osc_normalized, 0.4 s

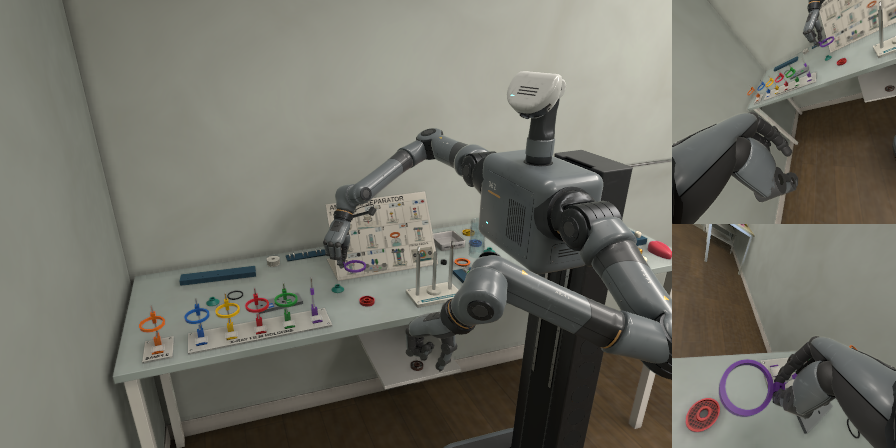R 484 -349 1006, -1 4 -100, 71 70 2, 0, tips 17 35 123, 24 57 125, 6 45 63, -14 43 57. L 470 299 1108, 0 0 -100, -59 81 0, 13, tips 17 -26 123, 25 -67 125, 6 -44 75, -13 -41 67. Base. Camera 825 1024 1754, -22 -89 -40, -97 25 -4

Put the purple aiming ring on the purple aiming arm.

[0.189, 0.046, 0.011, 0.004, 0.007, -0.726, 1.00, 0.000, 0.000, 0.000, 0.000, 0.000, 0.000, 0.000, 0.000, 0.000, 0.000, 0.000, 0.000, 0.000, 0.000, 0.000, 0.000, 0.000, 0.000, 0.74, 0.000, 0.000, 0.000, 0.000, 0.000, 0.000, 0.000, 0.000, 0.000, 0.000, 0.000, 0.000, 0.000, 0.000, 0.000]
